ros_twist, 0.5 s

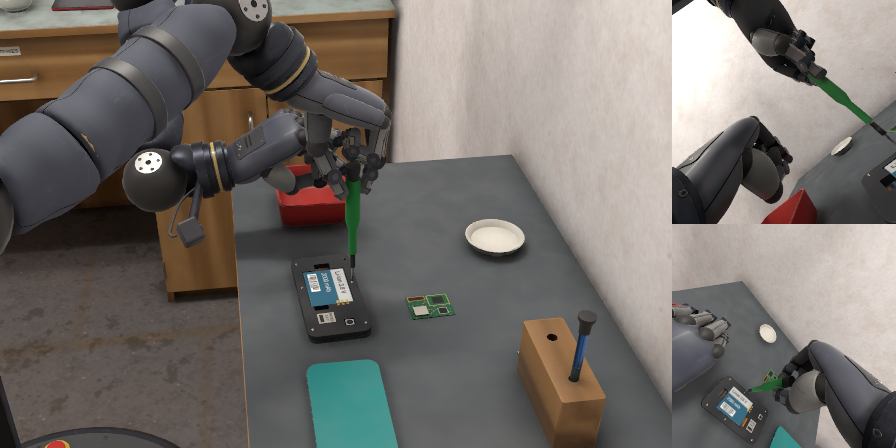R 470 -90 1018, 9 -13 -99, 92 39 3, 3, tips 15 34 124, 16 59 125, 6 45 63, -10 43 56, -22 42 50. L 455 31 963, 82 31 -49, -51 -1 -86, 0, tips 21 -44 80, 18 -48 125, 6 -43 74, -10 -40 67, -22 -39 60. Base. Camera 509 -868 1489, -6 83 -56, 100 7 -1

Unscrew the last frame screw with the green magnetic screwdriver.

right_twist: {linear: {x: 0.001, y: 0.000, z: 0.000}, angular: {x: 0.01, y: 0.00, z: 0.41}}
right_gripper: {position: 0.000}
right_thumb: {thumb_x: 0.000, thumb_y: 0.000, thumb_z: 0.000}
right_index: {index_x: 0.000, index_y: 0.000, index_z: 0.000}
right_middle: {middle_x: 0.000, middle_y: 0.000, middle_z: 0.000}
right_ring: {ring_x: 0.000, ring_y: 0.000, ring_z: 0.000}
right_little: {little_x: 0.000, little_y: 0.000, little_z: 0.000}
left_twist: {linear: {x: 0.000, y: 0.000, z: 0.000}, angular: {x: 0.00, y: 0.00, z: 0.00}}
left_gripper: {position: 0.000}
left_thumb: {thumb_x: 0.000, thumb_y: 0.000, thumb_z: 0.000}
left_index: {index_x: 0.000, index_y: 0.000, index_z: 0.000}
left_middle: {middle_x: 0.000, middle_y: 0.000, middle_z: 0.000}
left_ring: {ring_x: 0.000, ring_y: 0.000, ring_z: 0.000}
left_little: {little_x: 0.000, little_y: 0.000, little_z: 0.000}
cmd_vel: {linear: {x: 0.000, y: 0.000}, angular: {z: 0.000}}
